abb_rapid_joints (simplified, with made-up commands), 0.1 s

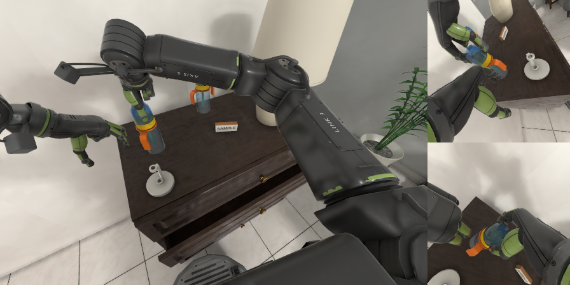R joints 98 9 -78 85 -117 89 -116, 532 63 168, 0 -1 -100, 98 19 0, 49, tips 15 14 124, 25 79 125, 6 78 125, -10 43 56, -22 42 51. L joints 91 59 -79 112 99 -64 -7, 455 170 115, 1 0 -100, -51 86 0, 80, tips 15 1 124, 24 -94 126, 7 -94 125, -10 -40 66, -22 -39 60. Torso joints 407. Base. Camera 100 -22 455, 65 -21 -73, -30 -95 0
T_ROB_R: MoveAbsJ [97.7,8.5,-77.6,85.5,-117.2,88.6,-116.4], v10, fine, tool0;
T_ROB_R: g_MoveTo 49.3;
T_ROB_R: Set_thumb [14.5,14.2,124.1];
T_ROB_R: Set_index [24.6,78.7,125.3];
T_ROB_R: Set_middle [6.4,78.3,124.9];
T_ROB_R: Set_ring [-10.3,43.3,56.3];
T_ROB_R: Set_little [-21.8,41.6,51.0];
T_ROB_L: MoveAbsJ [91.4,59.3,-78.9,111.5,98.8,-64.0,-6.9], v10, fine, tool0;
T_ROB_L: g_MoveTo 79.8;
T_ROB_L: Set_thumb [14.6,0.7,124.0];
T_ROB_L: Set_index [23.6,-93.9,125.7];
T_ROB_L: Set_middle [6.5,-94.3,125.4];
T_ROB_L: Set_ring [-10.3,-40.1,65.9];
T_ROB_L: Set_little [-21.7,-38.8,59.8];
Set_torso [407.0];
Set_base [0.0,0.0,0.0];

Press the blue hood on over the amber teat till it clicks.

T_ROB_R: MoveAbsJ [97.9,8.4,-77.4,85.3,-117.1,88.6,-116.6], v30, fine, tool0;
T_ROB_R: g_MoveTo 34.3;
T_ROB_R: Set_thumb [19.6,59.2,109.2];
T_ROB_R: Set_index [21.7,54.3,120.4];
T_ROB_R: Set_middle [5.7,56.7,118.1];
T_ROB_R: Set_ring [-10.4,43.5,56.0];
T_ROB_R: Set_little [-21.5,41.7,51.3];
T_ROB_L: g_MoveTo 80.1;
T_ROB_L: Set_thumb [14.8,0.7,124.0];
T_ROB_L: Set_index [23.5,-94.1,125.7];
T_ROB_L: Set_middle [6.5,-94.4,125.4];
T_ROB_L: Set_ring [-10.4,-40.0,65.9];
T_ROB_L: Set_little [-21.4,-38.8,59.8];
Set_base [-0.3,-0.1,0.0];
